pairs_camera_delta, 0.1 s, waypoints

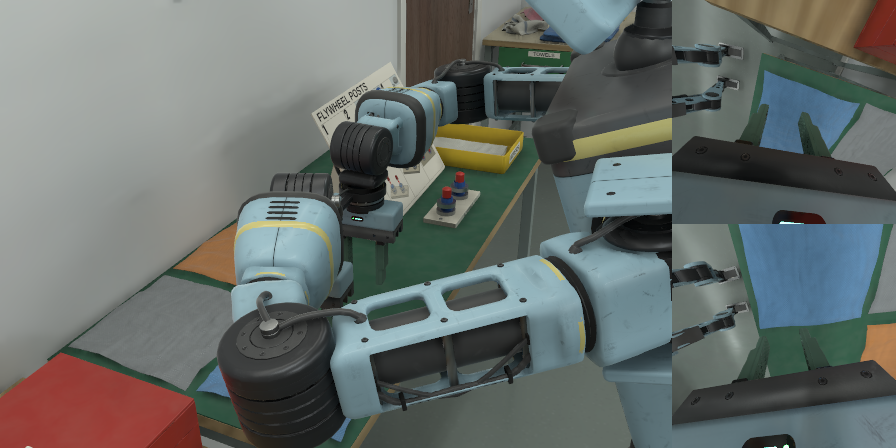R 44 75 1109, 4 88 47, -93 -15 34, 43. L -34 157 958, 3 89 46, -92 -15 36, 43. Base. Camera 721, -4 -89 -46

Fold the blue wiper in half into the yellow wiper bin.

R: position x=-1 y=-1 z=+1 | L: position x=+0 y=-1 z=+1 | base forward=+9 left=+21 turn_left=-0.9
